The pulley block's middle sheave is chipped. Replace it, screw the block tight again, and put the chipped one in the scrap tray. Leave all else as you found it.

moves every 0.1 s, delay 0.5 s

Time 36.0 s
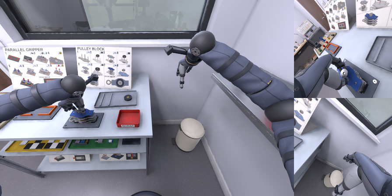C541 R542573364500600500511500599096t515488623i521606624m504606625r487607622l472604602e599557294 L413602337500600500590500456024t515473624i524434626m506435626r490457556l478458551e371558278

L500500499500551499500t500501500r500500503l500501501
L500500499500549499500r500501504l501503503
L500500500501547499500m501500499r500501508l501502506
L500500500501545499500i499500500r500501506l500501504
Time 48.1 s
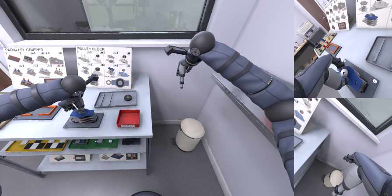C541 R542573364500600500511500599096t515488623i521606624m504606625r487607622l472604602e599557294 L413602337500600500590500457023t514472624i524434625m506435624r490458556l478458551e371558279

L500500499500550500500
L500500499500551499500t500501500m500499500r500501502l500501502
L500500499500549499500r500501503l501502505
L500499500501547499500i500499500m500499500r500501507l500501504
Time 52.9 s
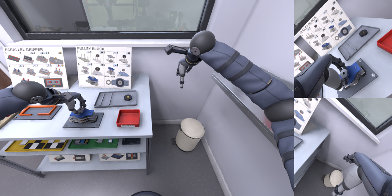C541 R542573364500600500511500599096t515488623i521606624m504606625r487607622l472604602e599557294 L413601338500600500510500400023t515472624i524435626m506435625r490458556l478458551e362556252

L501498500499469501500
L500496500
L500497499
L500498499499500500500
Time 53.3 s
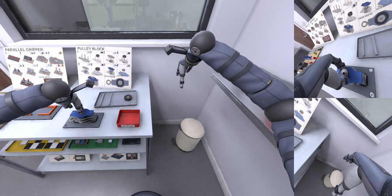C541 R542573364500600500511500599096t515488623i521606624m504606625r487607622l472604602e599557294 L413601338501600501576500434023t515472624i524435626m506435625r490457556l478458551e368558271

hold
hold
L503486503499501500500
L508474508500503500500
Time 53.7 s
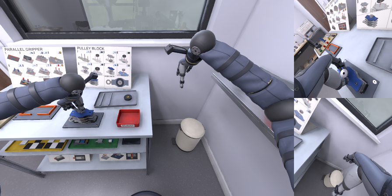C541 R542573364500600500511500599096t515488623i521606624m504606625r487607622l472604602e599557294 L413600338500600501590500457023t515472624i524435626m506435625r490457556l478458551e372557279

L522481520500507500500e514488521
L534495532500509500500e523488532
L539505539500511500500e528492535
L539509540500513500500
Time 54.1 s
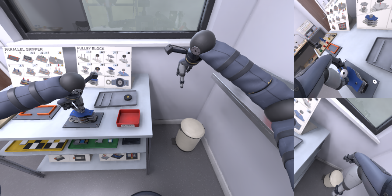C541 R542573364500600500511500599096t515488623i521606624m504606625r487607622l472604602e599557294 L414598338500600500590500457023t515472624i524435626m506435625r490457556l478458551e372556280

L538509539501513500500
L538510538501513500500
L539511538500513500500
L538514537500512500500e533504524
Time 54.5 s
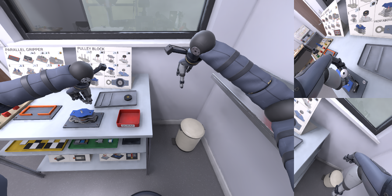C541 R542573364500600500511500599096t515488623i521606624m504606625r487607622l472604602e598557294 L426594350500600500584500446023t515472624i524435626m506435625r490457556l478458551e381552292

L531525530501509500500e527508518
L521536521501507499500e518513511
L510538510501504499500e508520504
L502533503e503520501
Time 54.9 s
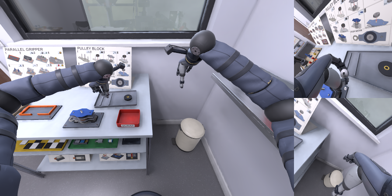C541 R542573364500600500511500599096t515488623i521606624m504606625r487607622l472604602e599557294 L443598367500600499572500431023t515472624i524435626m506435625r490457556l478458551e395553304

L500523500e500515499
L500514499e501509500
L500506499
hold
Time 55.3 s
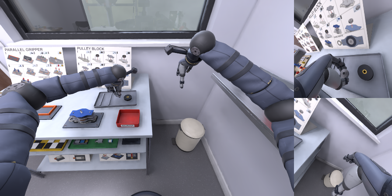C541 R542573364500600500511500599096t515488623i521606624m504606625r487607622l472604602e598557294 L453611377500600499564500423023t515472624i524435626m506435625r490457556l478458551e404559310

hold
hold
hold
L500500500t501489497i499507498m500505498
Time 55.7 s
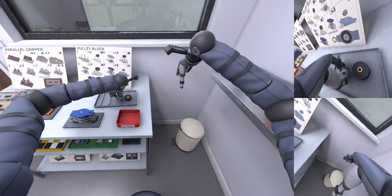C541 R542573364500600500511500599096t515488623i521606624m504606625r487607622l472604602e598557294 L453619377500600500564500423023t515472624i524435626m506435625r490457556l478458551e404563310

L500500500500499500500t500496499i500502499m500502499
L500499500t500501500i500499500m500499500
L500496500500501500500t500502500i500497500m500498500
L500483500t500503500i500497500m500497500
L499469499500501500500t500504500i500496500m500496500
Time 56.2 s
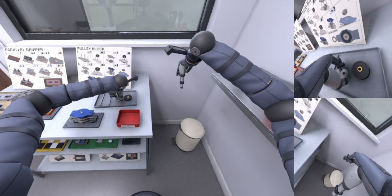C541 R542573364500600500511500599096t515488623i521606624m504606625r487607622l472604602e599557294 L453619377500600500564500423023t515472624i524435626m506435625r490457556l478458551e404563310

L494460493500504500500t500511500i500488500m500488500r500502504l500502503
L486459485500509500500t500518500i500481500m500481500r500501503l501503505
Re500501500 L475470475500514500500t500520500i499479500m500479500r500502507l500501503e462485474
L466482466500517500500r500500504l501501505e452490462
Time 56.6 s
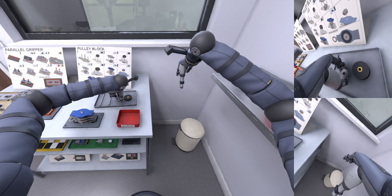C541 R542573364500600500511500599096t515488623i521606624m504606625r487607622l472604602e599557294 L453617377500600500564500423027t515475624i524433626m506433625r490457556l478458551e404562309

L462489463500518500500r500501503
L462490462499519500500r500500502l501501504
L463490462499520500500r500500502
L463490462499520500500r500500502
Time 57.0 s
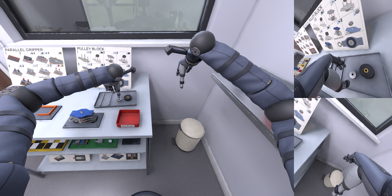C541 R542573364500600500511500599096t515488623i521606624m504606625r487607622l472604602e598557294 L449601373500600501556500417055t515488625i524418626m506418625r490458559l478460554e393555303

L463491462500518500500r500500502l500500501
L464494464500516499500
L472504472499512500500r500501501
L481512482499508500500
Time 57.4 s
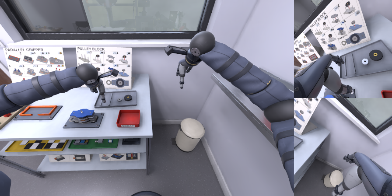C541 R542573364500600500511500599096t515488623i521606624m504606625r487607622l472604602e599558294 L433596357500600500531500405076t515499624i523408626m506408625r490459563l479461558e373555281

L491510492
hold
L500501500500500500500
hold
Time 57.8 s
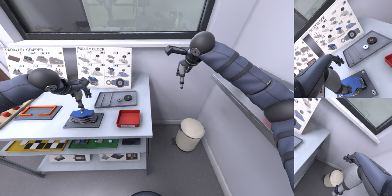C541 R542573364500600500511500599096t515488623i521606624m504606625r487607622l472604602e599558294 L417593341500600501506501400076t515499624i523408626m506408625r490459565l479461560e362555256

hold
L500511500t500496500i500503500m500504500
L501522500i500504500m500505500
L500523500t500496500m500505500
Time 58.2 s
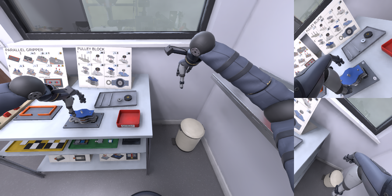C541 R542574364500600500511500599096t515488623i521606624m504606625r487607622l472604602e598558294 L413596338500600500501500400076t515499624i523408626m506408625r490460566l479461560e361555251

L500517500t500496500i500504500m500505500
L500510500t500496500i500504500m500505500
L500505500t500496500m500505500
Lt500496500i500504500m500505500
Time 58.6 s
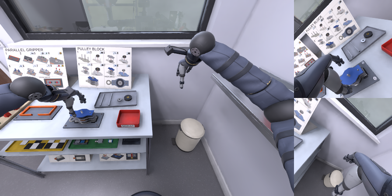C541 R542573364500600500511500599096t515488623i521606624m504606625r487607622l472604602e598558294 L413600338500600500501500400073t515497624i523409626m506410625r490460566l479461560e361556251

Lt500496500i500504500m500505500
Lt500496500i500504500m500505500
Lt500501500i500504500m501500500
Li500504500
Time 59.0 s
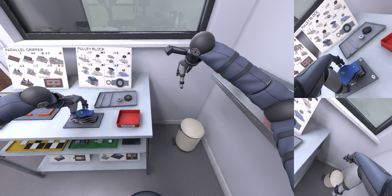C541 R542573364500600500511500599096t515488623i521606624m504606625r487607622l472604602e599558294 L413606338500600500501500400063t515492624i523414626m506416625r490460566l479461560e361556251

Lt500498500i500501500m500502500
L500497499t500490500i500504500m499506499r500500499l500500498
L501494499t501483498i500507499m499509498r500500497l501500497
L501490499t501482498i500509499m500510498
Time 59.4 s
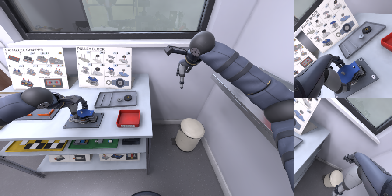C541 R542574364500600500511500599096t515488623i521606624m504606625r487607622l472604602e599558294 L413607338500600500501500400057t515490624i523419626m507418626r490460566l479461560e361556251

L500487500t501482498i499510499m500511498r500500497l501499497
L500486500r500500497
L500487500l500500498
L500491499r500500497l500500498
hold
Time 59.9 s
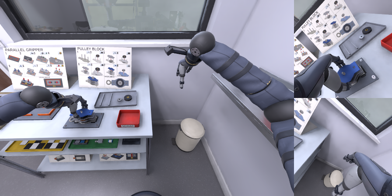C541 R542574364500600500511500599096t515488623i521606624m504606625r487607622l472604602e599558294 L413604338500600500501500400053t515488624i524419626m506420625r490460563l479461557e361556251

Lr500499497l500499498
hold
L501498502
L503488507r500499498l500499498
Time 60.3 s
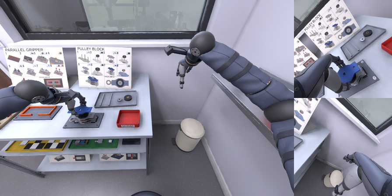C541 R542574364500600500511500599096t515488623i521606624m504606625r487607622l472604602e598558294 L413599338500600500501500400053t515488625i523420626m506420626r490460560l479460555e361556251

L506479516500499500500
L512486531
L518500545500499500500r499498499
Re500500501 L520510552e519499551
L520512553500498500500e522498548
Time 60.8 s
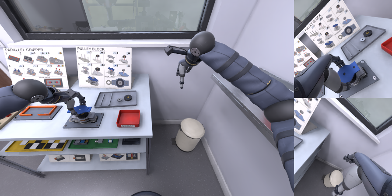C541 R542573364500600500511500599096t515488623i521606624m504606625r487607622l472604602e599558294 L414598338500600500501500400053t515488625i523420626m506420626r490459558l479459553e362555252

L519511552e525500546
L519514549
L516525540501499501500
L511536530
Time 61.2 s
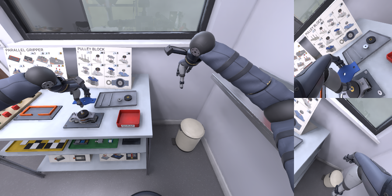C541 R542573364500600500511500599096t515488623i521606624m504606625r487607622l472604602e599558294 L420595353500600500502500400053t515488625i523420626m506420626r490458556l478459551e368556271

L505539516501499500500
L501535505
L499525499
L500514498
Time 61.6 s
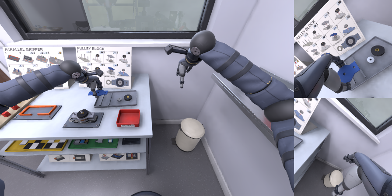C541 R542573364500600500511500599096t515488623i521606624m504606625r487607622l472604602e598557294 L428600375500600499503499400053t515488625i523420626m506420626r490457556l478459551e379556289

L500506499
L500502500
hold
hold
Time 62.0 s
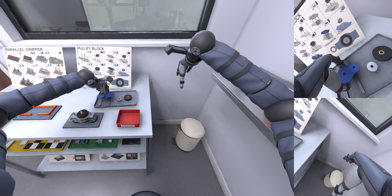C541 R542573364500600500511500599096t515488623i521606624m504606625r487607622l472604602e598557294 L430616381500600499505499400053t515488625i523420626m506420626r490457556l478459551e382562293

L500501500500499500500t500491499i500504499m500505499
Lt499500500i500501500m500501500
L500500500t500502500i500498500m500498500
L500496500500501500500t500502500i500497500m500497500
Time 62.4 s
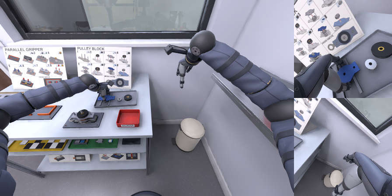C541 R542573364500600500511500599096t515488623i521606624m504606625r487607622l472604602e598557294 L430618381500600500505500400053t515488625i523420626m506420626r490457556l478459551e382563293

L500482500t500503500i500496500m500496500e499490500
L499467498t500507500i500492500m500492500r500501502l500501501
L496458489t500508500i500491500m500491500r501503503l501503503
L493457478t500505500r500502506l501502505
L486468464500501500500r500501504
